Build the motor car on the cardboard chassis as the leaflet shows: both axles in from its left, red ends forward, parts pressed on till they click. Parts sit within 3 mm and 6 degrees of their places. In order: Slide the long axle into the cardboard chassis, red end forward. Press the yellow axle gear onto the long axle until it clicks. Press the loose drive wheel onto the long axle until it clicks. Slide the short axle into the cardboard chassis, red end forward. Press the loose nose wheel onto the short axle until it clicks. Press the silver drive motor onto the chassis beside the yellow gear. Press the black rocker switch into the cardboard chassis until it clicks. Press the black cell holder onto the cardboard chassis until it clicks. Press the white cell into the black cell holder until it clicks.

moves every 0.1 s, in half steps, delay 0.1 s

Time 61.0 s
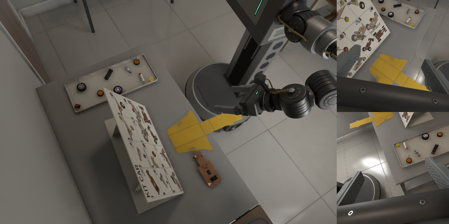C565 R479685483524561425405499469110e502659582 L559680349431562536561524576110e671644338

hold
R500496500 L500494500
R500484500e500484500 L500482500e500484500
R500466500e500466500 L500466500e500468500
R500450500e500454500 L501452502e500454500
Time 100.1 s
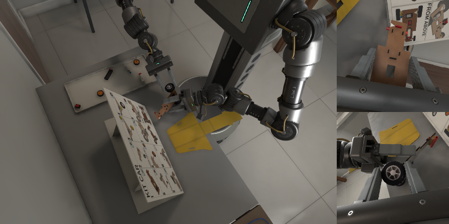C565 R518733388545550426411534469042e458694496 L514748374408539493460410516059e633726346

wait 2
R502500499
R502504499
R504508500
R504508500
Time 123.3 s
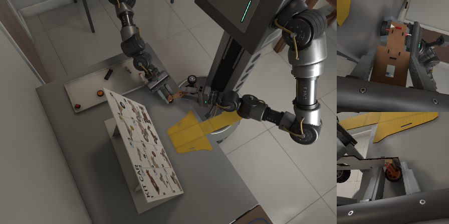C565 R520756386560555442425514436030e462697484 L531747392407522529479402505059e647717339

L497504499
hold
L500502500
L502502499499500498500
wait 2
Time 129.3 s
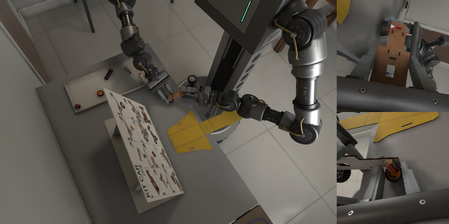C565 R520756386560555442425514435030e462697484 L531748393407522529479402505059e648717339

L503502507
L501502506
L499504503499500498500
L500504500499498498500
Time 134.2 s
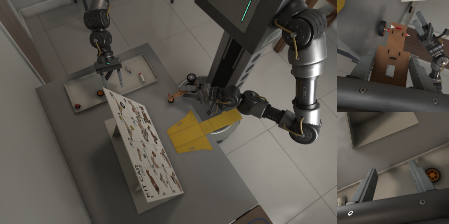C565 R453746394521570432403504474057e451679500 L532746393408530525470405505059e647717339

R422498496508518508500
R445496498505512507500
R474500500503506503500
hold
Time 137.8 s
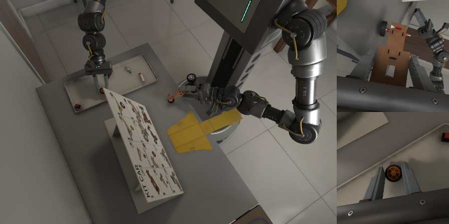C565 R444749392511574434401502485030e451679496 L532746393408530525470405505059e647717340

R604474504499496487500e501502517
R606476505499496487500e501504513
R606478503496496486500e502506510
R606480505496496486500e505514507
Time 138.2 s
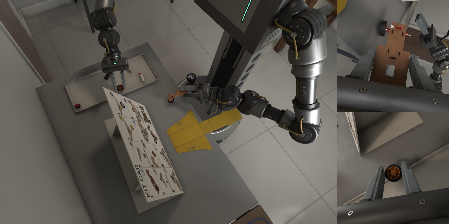C565 R465744393519572433402510483030e451679500 L532746393408530525470405505059e647717340

R605482505497496488500
R606484505497496488500
R607482502496496486500
R608484504498496486500
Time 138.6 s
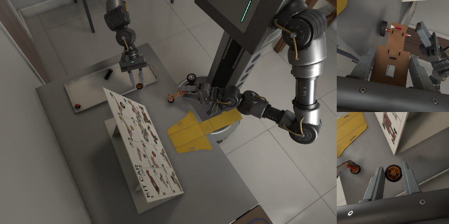C565 R487740393526568432403517481030e453683500 L532746393408530525470405505059e647717340

R604486504497496488500
R588496504498496490500
R571506502499496492500
R546512500
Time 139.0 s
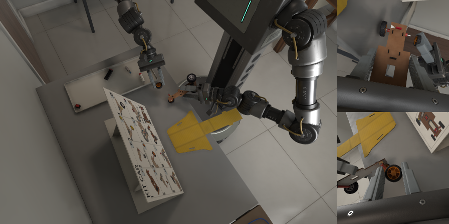C565 R508737394534564431406525478030e455688497 L532746393408530525470405505059e647717339

R523514499499500498500
R509510501
L500500500
hold
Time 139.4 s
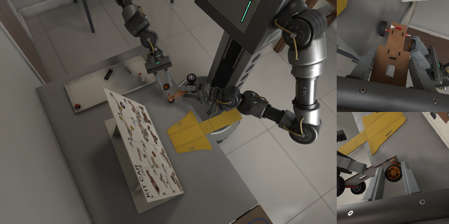C565 R514740394535563431407527477030e458693496 L532746393408530525470405505059e647717340

hold
hold
R501498491
R503498481500504500500
R507498471501506502500
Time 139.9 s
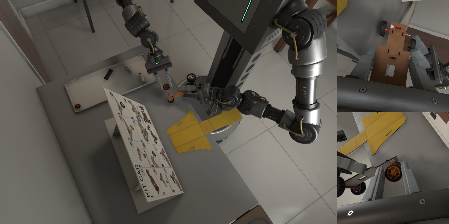C565 R514740393535563431407527477030e458693495 L532746393408530525470405505059e647717339

R507498466501508502500
R506500473
R504506485501502502500
R504508494
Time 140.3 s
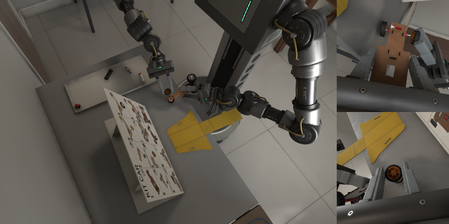C565 R515740387532564430405527481030e459694489 L532747393408530525470405505059e647717339

R504510498
R503510501
R503508501
R503508501
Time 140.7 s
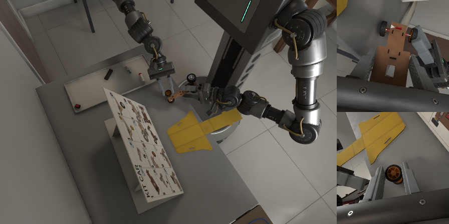C565 R516741386532564430405526481030e460695488 L532746393408530525470405505059e647717339

R503510501
hold
hold
hold
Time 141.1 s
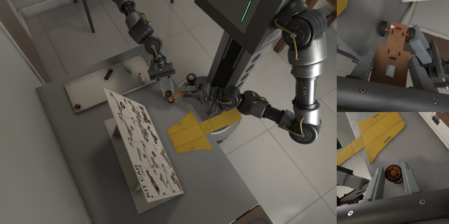C565 R516742386531564430405526481030e460696488 L532746393408530525470405505059e647717340

R500502500
R500504500
R502506499
R502510499
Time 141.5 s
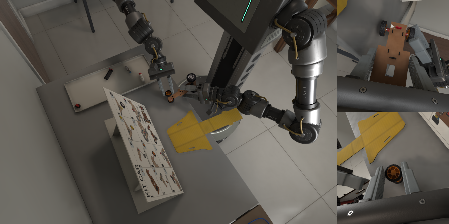C565 R516742386531564430405526481030e460696488 L532746393408530525470405505059e647717339

R504514498
R504518500
R504520500
R504522500
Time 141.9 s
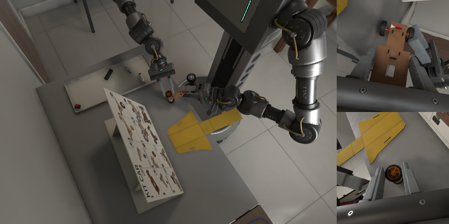C565 R517743386531563429405526481030e461697488 L532746393408530524470405505059e647717340

R504524500
R504524500
R504524500
hold
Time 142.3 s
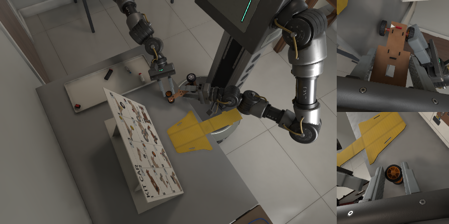C565 R517743386532562429405526481030e461697489 L532747393408530524470405505059e647717340

hold
R503518501
R501512502
R499506503
R496500502503500501510
hold
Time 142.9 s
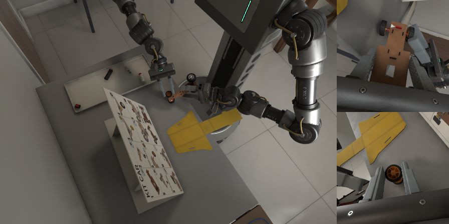C565 R517743386532563429405526481030e461697489 L532746393408530525470405505059e647717340

hold
hold
hold
hold
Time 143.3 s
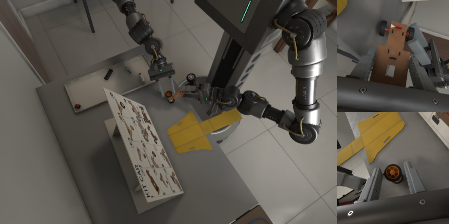C565 R516743386531564430405526481040e461697489 L532746393408530525470405505059e647717339

hold
hold
R499492503
R495486504
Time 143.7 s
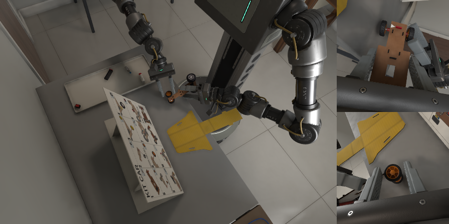C565 R516743386531564430405526481040e461697488 L532746393408530525470405505059e647717339

R486476513503498501500
R475470524503496503500e475458513
R456474539505490507500e468448531
R438490555507484510500e469446546 L500498500
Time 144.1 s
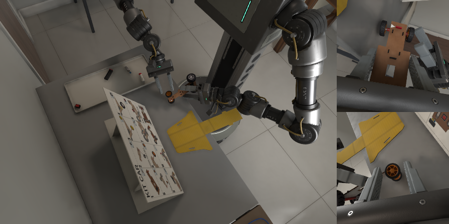C565 R515739388532565431405526481040e458692490 L532746393408530525470405505059e647717339

R425504564508478514500 L500494500
R419514569509474516500 L500486500
R415518571510472518500 L498476501499504498500
R414518569510474518500 L498468501497508497500
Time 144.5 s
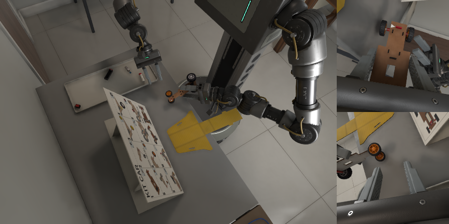C565 R500738401535571439407518468040e452681501 L532745393408530525470405505059e647717339

R412518570508474518500 L496472502493516494500
R412518570506474519500 L494482502492524491500
R416518568506474519500 L493488503489530489500
R419518565505474517500 L494494501486532488500
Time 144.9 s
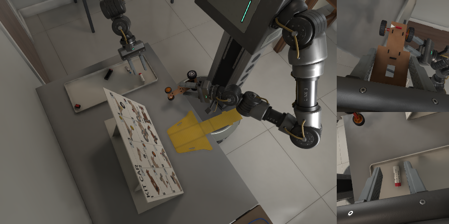C565 R482742416535579450413508452040e450673511 L531740393412535533467406512059e643712332

R433514552502480514500 L494496501484534487500
R453510537500486511500 L494498501484534487500
R476504521501492506500 L494498501483534490500
R490502507 L496498500483536492500
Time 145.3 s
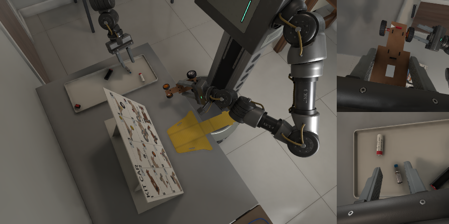C565 R469745427534583456420500440040e450669517 L529739393424546547465411530059e632703321

R498500501 L496498500482536493500
Re498494496 L495500498482534494500
L494500501481534497500
L496500500481534497500
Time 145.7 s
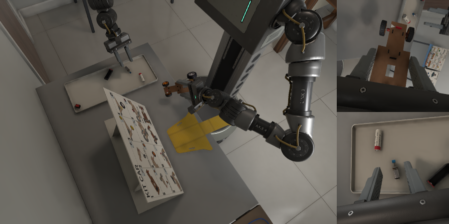C565 R467745428533584457421500439040e450668517 L528739393439555557471418549059e620696315

L495498498480534498500
L494498496480534500500
L495500498481534502500e443468489
L495502498482532503500
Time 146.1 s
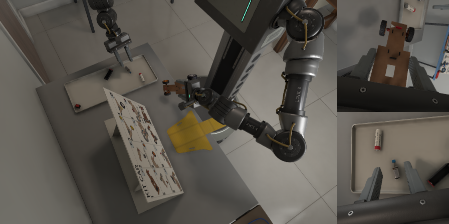C565 R467745428533584457421500439040e450667517 L527738393454564561485426566059e609690313

L494500496481532506500
L494502496481534506500
L492502497483534507500
L492502497484534509500
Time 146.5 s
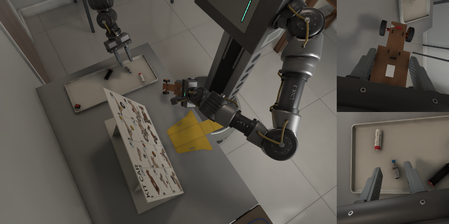C565 R467745428533584457421500439040e450668517 L526739392466571562504436576059e599685312

L492502497482532510500
L492502497483532512500
L492502497486532513500
L494504496487532514500
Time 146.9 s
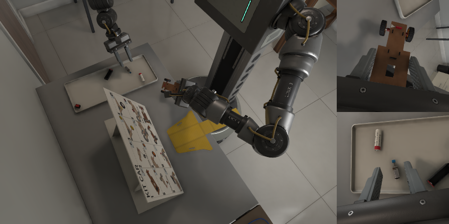C565 R467745428533584457421500439040e450668517 L524740392475576560527446580059e590681313

L492504497488532514500
L491504495489534515500
L491504495489534515500
L492506497490532517500
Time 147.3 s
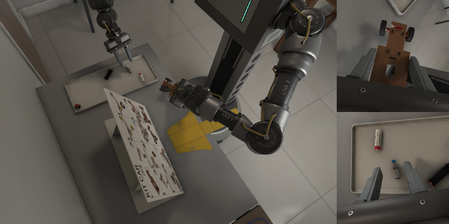C565 R467745428533584457421500439040e450668517 L523740391481579559548455576059e585678314

L490506496493532518500
L490506498494532518500
L490506498494534518500
L490506498497534519500
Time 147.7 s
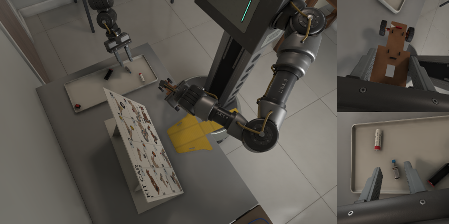C565 R467745428533584457421500439040e450668517 L521742390485580558572468562059e581677315

L490506498498532520500
L492508497500532520500
L492508497502532519500
L490508498503532518500
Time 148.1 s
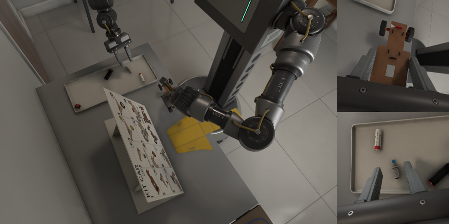C565 R467745428533584457421500439040e450668517 L519743390488579560588481543059e578676316

L490510498503532518500
L491512499504532520500
L493512499506532519500
L493514499507530517500
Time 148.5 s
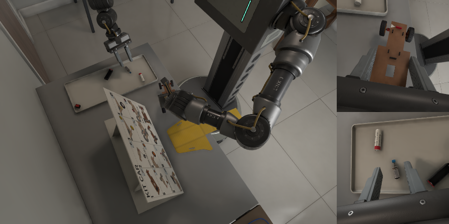C565 R467745428533584457421500439040e450668517 L517745389492576565597492521059e576676317

L495520498505524511500
L496524500503516507500
L498524501502508504500
L500522500
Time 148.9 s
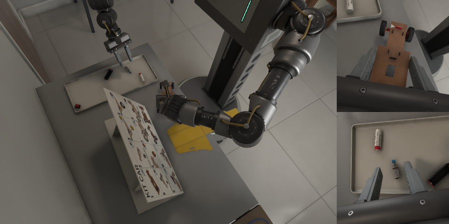C565 R467745428533584457421500439040e450668517 L515749389497573569600501503059e572677320

L502514499
L502508499
hold
hold
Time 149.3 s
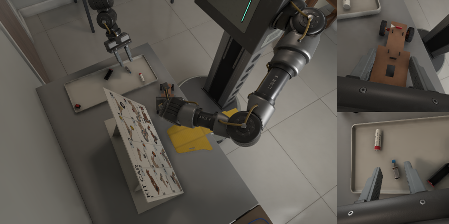C565 R467745428533584457421500439040e450668517 L516753389498572569600501502059e572678321

R501510497501500502493
R503520497501498502484
R505530496
R504538494499498498488
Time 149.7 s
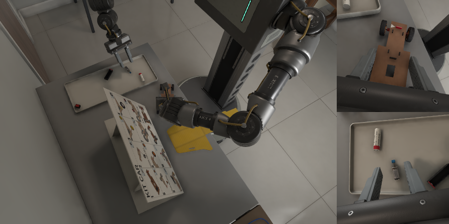C565 R468747428533584457421499438035e450669516 L516753389498572569600501502059e572678321

R503538497
R502532499500498500500
R500520500
R502512499
